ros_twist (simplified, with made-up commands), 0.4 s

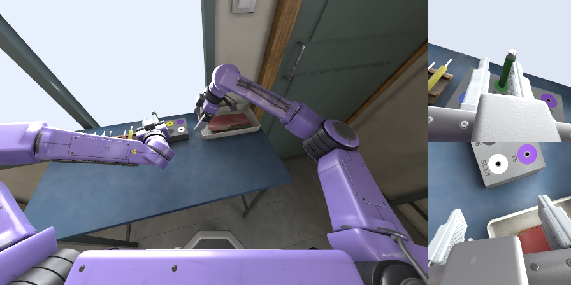R 565 68 109, 4 50 -87, 99 9 9, 93. L 538 248 131, 89 41 -19, 42 -91 1, 26. Base. Head 0 52. Camera 125 0 517, 62 0 -79, 0 -100 0

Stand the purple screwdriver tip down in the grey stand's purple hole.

right_twist: {linear: {x: 0.004, y: -0.047, z: 0.001}, angular: {x: 0.00, y: 0.00, z: -0.09}}
right_gripper: {position: 0.093}
left_twist: {linear: {x: -0.007, y: 0.018, z: -0.001}, angular: {x: 0.00, y: 0.00, z: 0.03}}
left_gripper: {position: 0.026}
cmd_vel: {linear: {x: 0.000, y: 0.000}, angular: {z: 0.109}}
head: {pan: 0.00, tilt: 0.00}
